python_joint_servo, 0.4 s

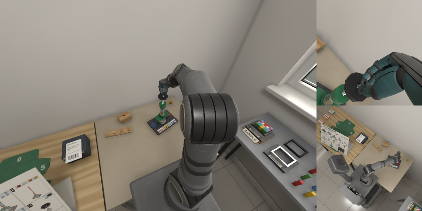R joints -7 4 -32 113 38 35 -54, 484 -112 269, 3 2 -100, 100 9 3, 11, tips 13 28 105, 18 53 105, 3 51 105. Torso joints 579. Base. Camera 12 127 750, 62 -27 -74, -40 -92 0
arm.servo_j([-0.124, 0.070, -0.557, 1.964, 0.659, 0.615, -0.951])
arm.gripper.move(0.011)
arm.move_thumb(0.013, 0.028, 0.105)
arm.move_index(0.018, 0.053, 0.105)
arm.move_middle(0.003, 0.051, 0.105)
torso.move(0.579)
base.move(0.000, 0.000, 0.000)

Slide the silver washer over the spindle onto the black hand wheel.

arm.servo_j([-0.121, 0.078, -0.554, 1.975, 0.680, 0.602, -0.971])
arm.gripper.move(0.000)
arm.move_thumb(0.013, 0.035, 0.103)
arm.move_index(0.017, 0.049, 0.104)
arm.move_middle(0.003, 0.048, 0.105)
